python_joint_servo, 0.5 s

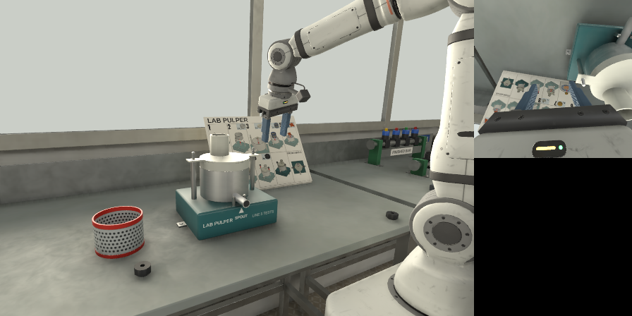R joints -19 -4 111 -15 59 17, 484 96 233, 31 -13 -94, -13 98 -18, 64. Torso joints 407. Camera -162 568 332, 86 -46 -21, -47 -88 2
arm.servo_j([-0.339, -0.061, 1.938, -0.267, 1.027, 0.291])
arm.gripper.move(0.064)
torso.move(0.407)

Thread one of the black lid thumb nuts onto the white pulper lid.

arm.servo_j([0.009, -0.156, 2.168, -0.095, 0.954, -0.562])
